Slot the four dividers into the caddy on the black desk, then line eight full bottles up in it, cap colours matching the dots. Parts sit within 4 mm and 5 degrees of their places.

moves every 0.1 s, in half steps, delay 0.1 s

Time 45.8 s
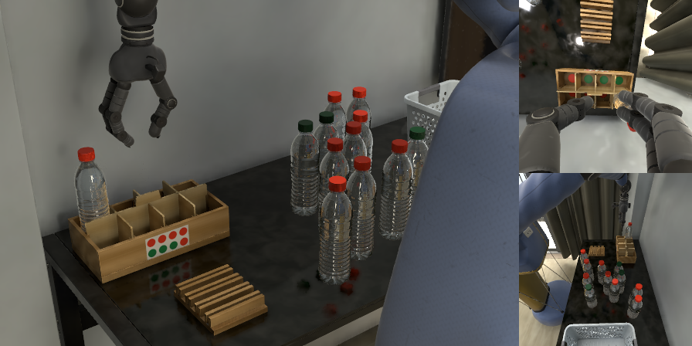C528 R441653581494600497418493444041t500468677i515531678m485531678e550541603

R627500469e589492549
R629500469e589494545
R629500469e590496541
R629502469e588498539
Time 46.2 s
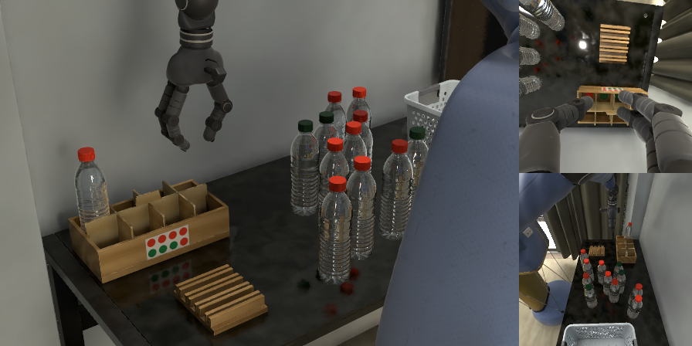C528 R469653574494600497418493444041t500468677i515531678m485531678e571538614

R627502469e588500535
R627502469e589502531
R627506469e589506527
R627508467e588506525
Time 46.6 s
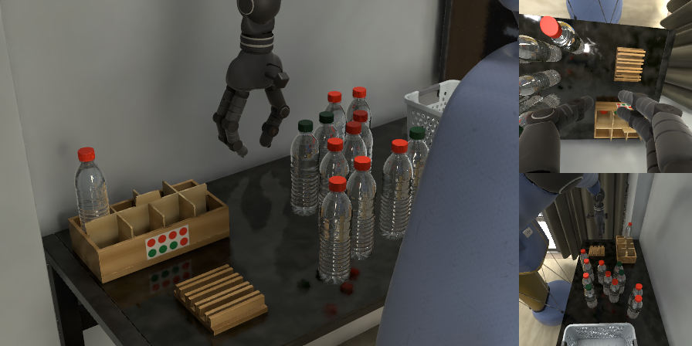C528 R496654569494600497418493444041t500468677i515531678m485531678e591536621

R625512467e586508523
R619516466e580512522
R609522467e568518518
R586524472e551518514
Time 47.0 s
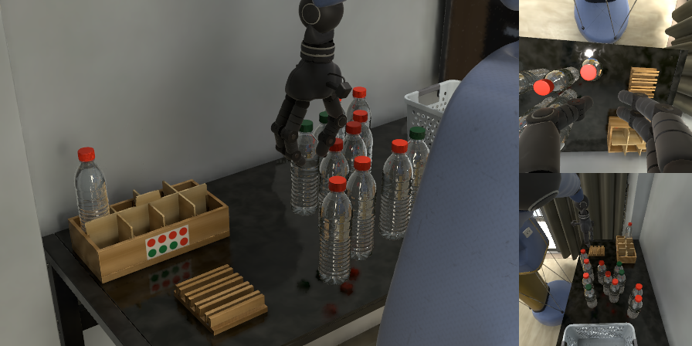C528 R522657562494600497418493444041t500468677i515531678m485531678e610537626

R559522477
R532514484
R511506491
hold
